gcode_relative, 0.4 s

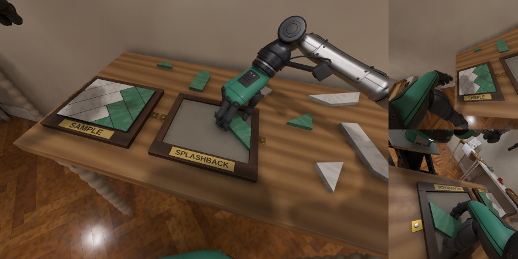R 464 -180 23, -2 1 -100, -36 93 2, 55, tips 15 12 124, 24 81 126, 7 81 126, -10 42 58, -22 41 53. L 447 215 259, 0 0 -100, -100 0 0, 96, tips 15 12 123, 21 -106 124, 4 -106 125, -13 -107 122, -28 -104 102. Base. Head -9 37. Camera 180 -13 347, 63 -12 -77, -15 -99 3

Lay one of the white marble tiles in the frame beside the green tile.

T1 G91 G1 X1.6 Y-5.9 Z50.0 A0.0 B0.0 C-3.0 S33.1
T1 M100 (thumb) 0.8 14.1 -1.9
T1 M100 (index) -1.0 -8.6 -0.9
T1 M100 (middle) 0.0 -7.6 -1.9
T1 M100 (ring) 0.1 -0.1 -2.6
T1 M100 (little) -0.3 -0.1 -2.5
